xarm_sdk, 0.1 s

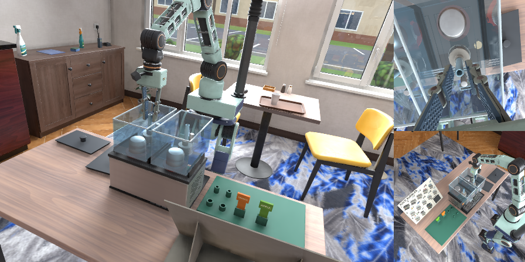R 519 -83 290, 0 0 -100, 7 -100 0, 27. Base. Camera 1327 389 691, -85 -29 -44, -37 92 11
arm.set_servo_cartesian([519.0, -82.7, 289.5, 180.0, -0.3, 4.1])
arm.set_gripper_position(164)
base.move(0.0, 0.0, 0.0)

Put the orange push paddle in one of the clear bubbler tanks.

arm.set_servo_cartesian([519.0, -82.7, 295.5, 180.0, -0.3, 4.1])
base.move(0.1, -0.1, 0.0)
